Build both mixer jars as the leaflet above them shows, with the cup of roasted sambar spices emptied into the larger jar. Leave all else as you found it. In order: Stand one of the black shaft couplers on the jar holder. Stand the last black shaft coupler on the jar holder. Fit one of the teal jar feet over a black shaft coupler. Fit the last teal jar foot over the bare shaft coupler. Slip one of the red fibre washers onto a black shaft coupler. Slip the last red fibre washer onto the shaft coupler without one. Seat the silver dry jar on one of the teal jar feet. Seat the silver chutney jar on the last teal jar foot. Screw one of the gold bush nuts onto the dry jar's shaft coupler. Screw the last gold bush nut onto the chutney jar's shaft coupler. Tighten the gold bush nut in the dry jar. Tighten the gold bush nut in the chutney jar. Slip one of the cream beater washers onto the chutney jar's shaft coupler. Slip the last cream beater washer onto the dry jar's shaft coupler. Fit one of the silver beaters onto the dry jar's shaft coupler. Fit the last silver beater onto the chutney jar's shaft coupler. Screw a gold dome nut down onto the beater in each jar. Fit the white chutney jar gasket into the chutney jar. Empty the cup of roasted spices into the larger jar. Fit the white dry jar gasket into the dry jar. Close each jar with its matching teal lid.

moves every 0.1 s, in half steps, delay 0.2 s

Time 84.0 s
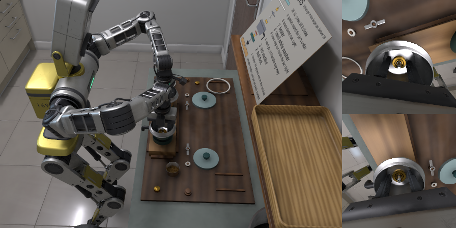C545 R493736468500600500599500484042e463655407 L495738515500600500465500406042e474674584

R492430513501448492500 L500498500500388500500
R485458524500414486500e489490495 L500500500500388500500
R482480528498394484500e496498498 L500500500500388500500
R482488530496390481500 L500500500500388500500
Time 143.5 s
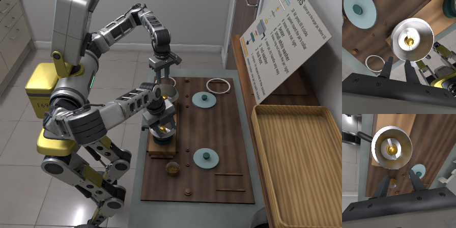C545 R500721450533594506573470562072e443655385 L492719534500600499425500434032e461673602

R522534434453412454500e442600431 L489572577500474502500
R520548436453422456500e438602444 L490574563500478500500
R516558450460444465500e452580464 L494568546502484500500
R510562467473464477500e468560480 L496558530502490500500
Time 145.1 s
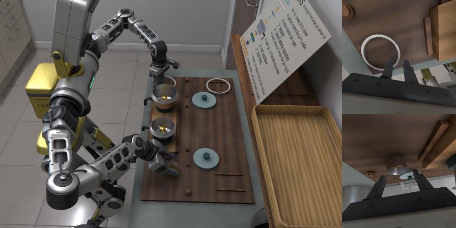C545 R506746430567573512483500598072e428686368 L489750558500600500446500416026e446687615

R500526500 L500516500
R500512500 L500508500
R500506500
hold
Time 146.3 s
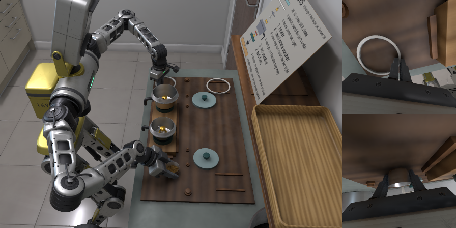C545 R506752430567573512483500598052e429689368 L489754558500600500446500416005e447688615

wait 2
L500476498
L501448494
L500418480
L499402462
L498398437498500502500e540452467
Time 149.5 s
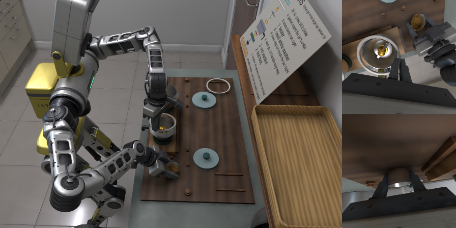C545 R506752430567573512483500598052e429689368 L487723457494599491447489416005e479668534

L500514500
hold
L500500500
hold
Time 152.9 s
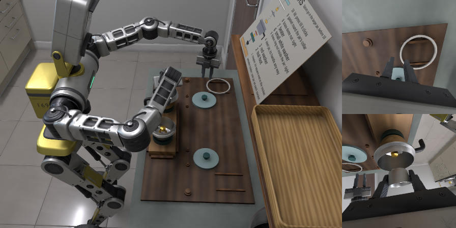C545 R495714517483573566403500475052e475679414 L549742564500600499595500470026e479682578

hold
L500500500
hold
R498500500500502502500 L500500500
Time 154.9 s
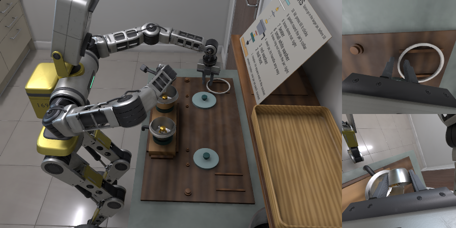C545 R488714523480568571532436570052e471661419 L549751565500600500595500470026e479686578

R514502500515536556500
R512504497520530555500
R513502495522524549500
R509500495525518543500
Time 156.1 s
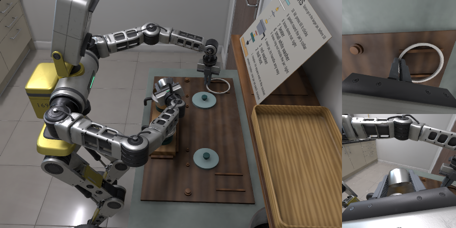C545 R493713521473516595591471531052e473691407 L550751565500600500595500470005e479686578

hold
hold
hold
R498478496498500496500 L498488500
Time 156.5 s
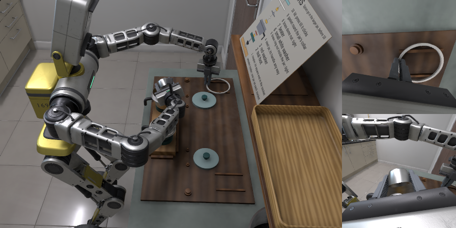C545 R493713521473516595591471531052e473691407 L550751565500600500595500470005e479686578

R500454486495502489500 L496472498
R505444456485502470500 L487454492500504500500
R509450425474502450500 L474446485500510502500
R512472405467502438500e436394444 L457440473502516502500
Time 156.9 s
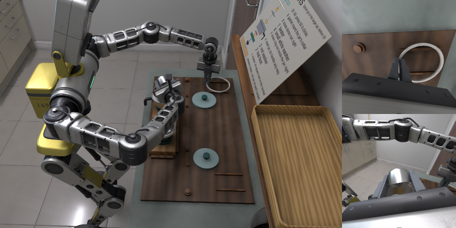C545 R493706517476523594588464531052e471683403 L548746564500600500595500469005e478683580

R513496397462500433500e430412447 L442438465502522502500
R515514393460496431500e429436451 L432440460502524504500e470452535
R515524391458494432500 L428444459500526504500e472456529
R515534389454492434500 L425448457502526504500
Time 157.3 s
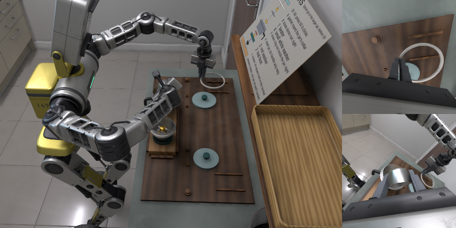C545 R497704493498557582558434547052e457665392 L535732556498600501588502453005e473674587

R515540389451490436500 L425452457502526504500
R518548387449488437500 L425454455502528504500
R516554387447486439500e447514459 L423456452501528506500
R516560387444484443500e456548450 L421458452503528504500
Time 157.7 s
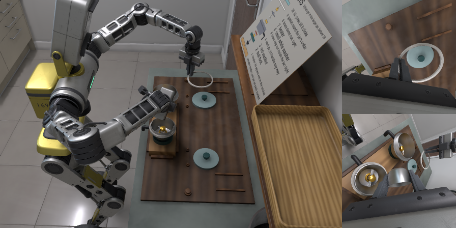C545 R500711472521575563526434570052e442658383 L521723548497600503579504438005e467667592

R518566387442484445500e462572449 L421462452503530504500
R518576387442486449500e463580455 L421466454503530504500
R517584391441488453500e464584461 L423472454502528504500
R514592405448488460500e467580472 L427480457502526504500
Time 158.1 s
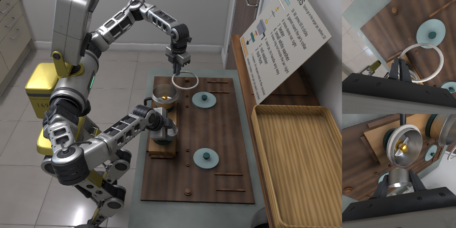C545 R503725448549580534495464593052e433671373 L505715538495600506563508423005e464661592

R511592425457490469500e476566481 L434488460502524502500
R506586450470494480500e491552491 L449502470502520502500
R503572474483498488500 L462514477502514502500
R501554488493498495500 L479524487
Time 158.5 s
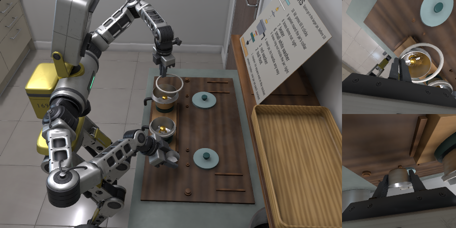C545 R506746431566574513483498598052e428685368 L490713529495599509548510413005e463658590

R500536496 L493522495
R500518500 L500514500
hold
hold
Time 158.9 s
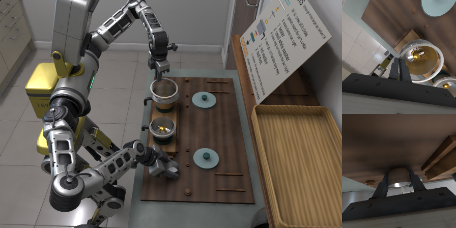C545 R506752431567573512482500598052e429689368 L488716528495599510546511412005e465659590

hold
L502510500500502500500
L502522500
L502526502e502504500
L502522502
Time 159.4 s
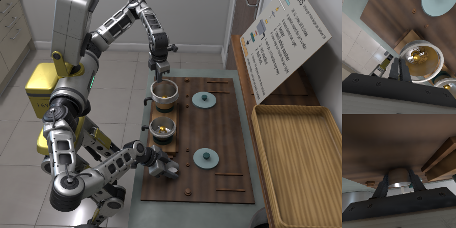C545 R506752431567573512482500598052e429689368 L488719528495599510546511412005e465660590

L500512500
hold
hold
R502500500500502500516 L500500500500500500513
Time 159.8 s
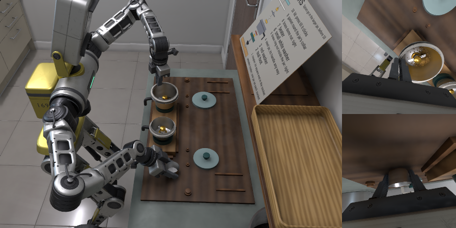C545 R506752431567573512482500598052e429689368 L488722528495599510546511412005e465661590

hold
R500500500
hold
R500496500 L504498500
R500480500 L518490502498498500500
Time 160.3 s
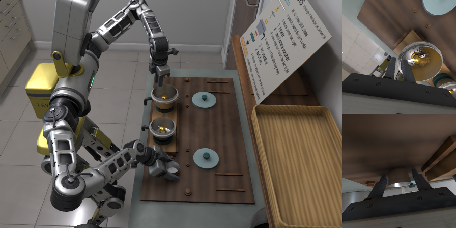C545 R506752431567573512483500599068e430689368 L488722528495599510546511412018e465661590

R502458500498498500500 L538482505
R506432503496496502500 L568484508496496498500
R515416506491492509500 L596492510497494496528
R542424517479478524500 L613502514495494495500e523512473
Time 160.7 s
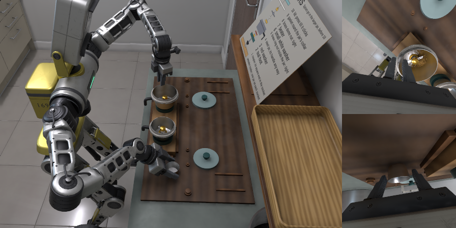C545 R506746431567574512482501598068e428686368 L494719529495600508547510412018e466661589

R567442528465460538500 L619512512495494495500
R578468538462450546500e621422583 L623522515495494495500
R578492540466446548478 L619534514495494495500
R572510535472446547500 L603544513495494495500
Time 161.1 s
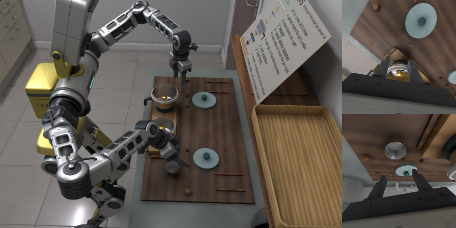C545 R519731436544589508456514589068e446673379 L521721532497600504552505414046e473665582

R567518532479450544500 L588552509497496496500
R559524529485454539500 L566558506498496498500
R553530525490460533500 L546562504498498498500
R536532516495472522500 L526554503
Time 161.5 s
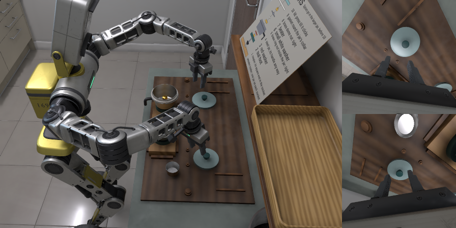C545 R533734443511599502424507564046e467672402 L540731534499600501555501416046e479674572

R519530508497486510500 L510540501
R508520499 L500522498500500498500
R504508497500498500500 L500510500
hold
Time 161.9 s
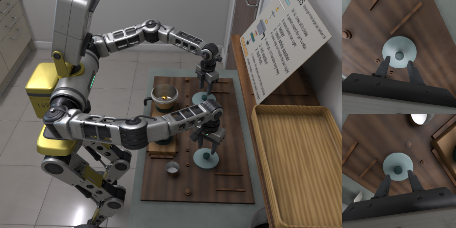C545 R537740446500600500415500553046e474677413 L543740534499600500555500416046e481679570

L500500500
R500500500
R500510498 L500510498
R500524498 L500524498
R498536498 L500538500
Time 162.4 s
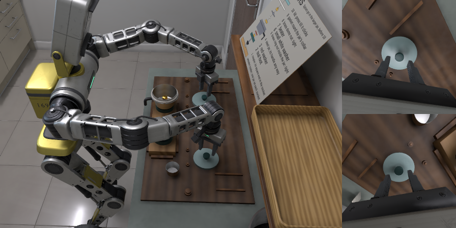C545 R538741445500600500415500552046e474678413 L543741534500600500555500417046e481679570

R500540498 L502542500
R500536500 L500536500
R500528500 L500526500
R500514500 L500516500
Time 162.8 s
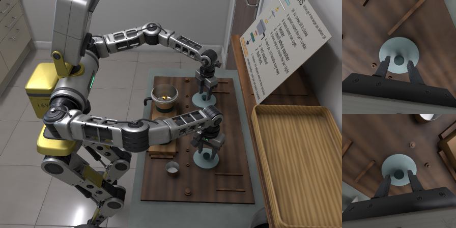C545 R538748445500600500415500553046e475682412 L543748534500600500555500417046e482683570

hold
R500500500
R500500500500500500460 L500500500500500500460
R500500500500500500460 L500500500500500500460
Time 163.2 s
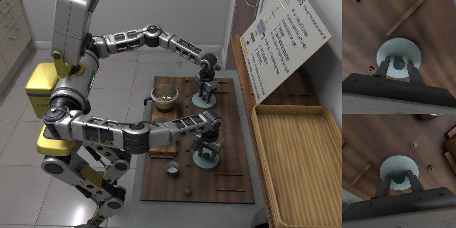C545 R538751445500600500415500553046e475683412 L543751534500600500555500417046e482684570

R500500500500500500460 L500500500500500500490
R500500500500500500490 L500500500500500500490
R500500500500500500490 L500500500500500500490
R500500500500500500490
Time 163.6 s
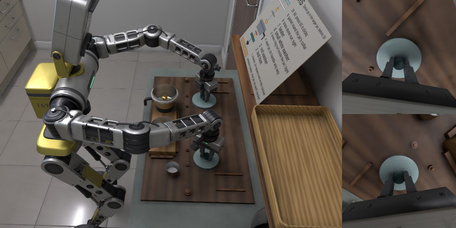C545 R538751445500600500415500553026e475683412 L543751534500600500555500416026e482684570

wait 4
R500482500 L500480500
R498460502500498500500 L496456500
R489432505500490500500 L487426494e489456511
R476418511500478500500 L473408491e484444516
R459410521500458500500 L454400482e477438523
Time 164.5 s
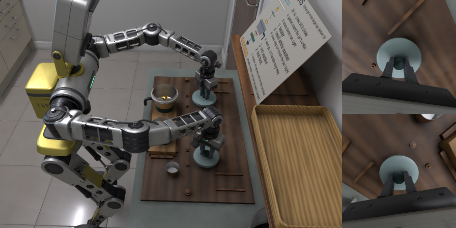C545 R537743446500600500413500550026e474679411 L542743534500600500555500416026e481680571

R442414531500440500500 L436404476
R427424537500426500500 L423414471
R416438542500416502500e473460477 L411426467
R410454547500408502500 L404440464
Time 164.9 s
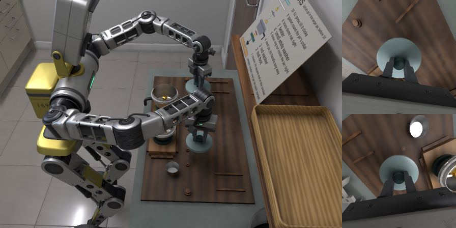C545 R523724453501600500400501504026e469669406 L527720528500600500555500417026e476667577

R407466549500404502500 L398450461
R410478547500408502500 L398466459
R416488544500414502500 L402484462e481472510
R429500538500428500500 L419506468
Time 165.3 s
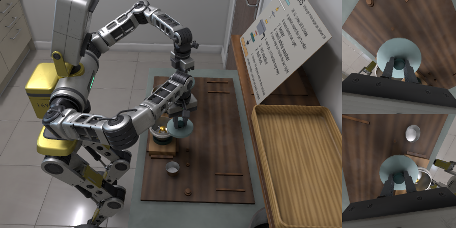C545 R506717461500600499416500446026e465665402 L509711521501600500555500416026e470660582

R446510528500444500500 L438522476
R468520516502466502500 L465532486
R485522508502484502500 L489530495
R496514503 L498518498
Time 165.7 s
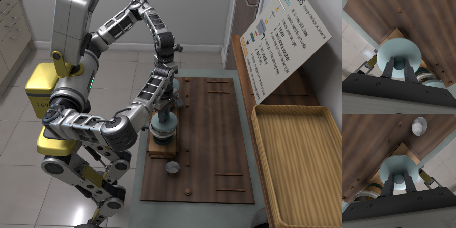C545 R494719467500600500446500416026e465665402 L495716516500600500555500416026e468658583

hold
L500502500
hold
hold
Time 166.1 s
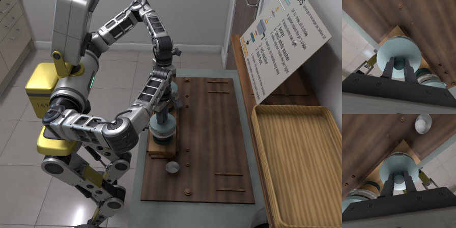C545 R494720468500600500447500415026e465666401 L495717516500600500555500417026e469659583

R500500500
R500504500 L500504500
R500514500 L502512498
R500520500 L502518498
R500520500 L502520500
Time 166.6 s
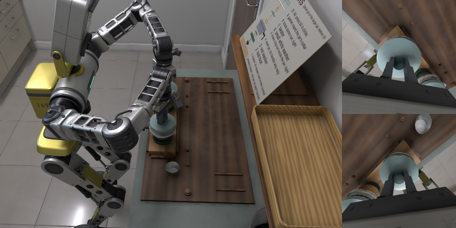C545 R494721468500600500447500415026e465667401 L495718516500600500555500417026e469659583

R500520500e500502500 L500520500
R500520500 L500520500
R500526500 L500526500
R500534500 L500534500
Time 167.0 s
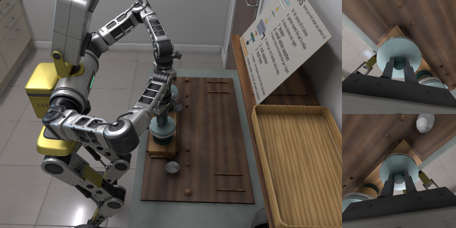C545 R494724468500600500447500415026e466667401 L495721515500600500555500417026e470661583

R500538500 L500536500
R500536500
hold
hold
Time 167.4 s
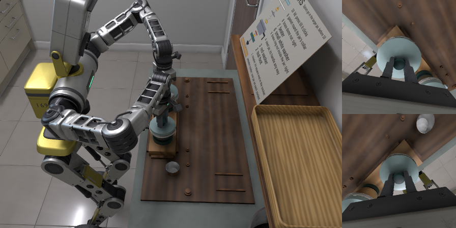C545 R494725468502600500447501415026e466668401 L495721515501600500555499417026e470661582

R500524500 L500524500
R500512500 L500512500e498496500
R500502500 L500502500
R500494500 L500494500
R500492500 L498492500
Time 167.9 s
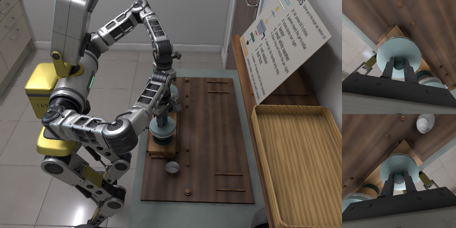C545 R494725468501600500447501415026e465668401 L495721515501600500555500417026e470660582

L498492500
R498494500
hold
hold
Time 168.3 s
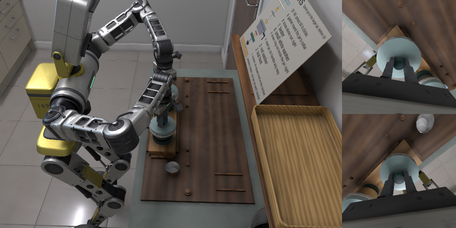C545 R494724468500600500447500415026e465667401 L495721515500600500555500417026e470660582

hold
hold
hold
hold
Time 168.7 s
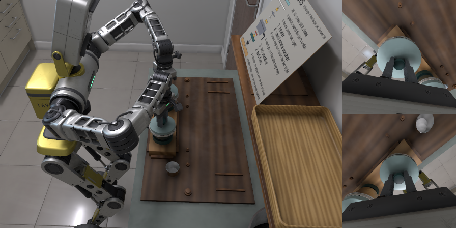C545 R494724468500600500447500415026e465667401 L495721515500600500555500417026e470660582

hold
R500504500 L500502500
R500508500 L500506500
L500506500
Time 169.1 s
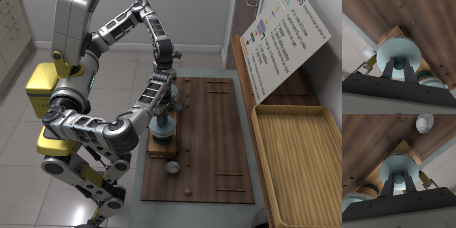C545 R494724468500600500447500415026e465667401 L495721515500600500555500417026e470660582

R500504500500500500518 L498504500500500500518
hold
hold
hold
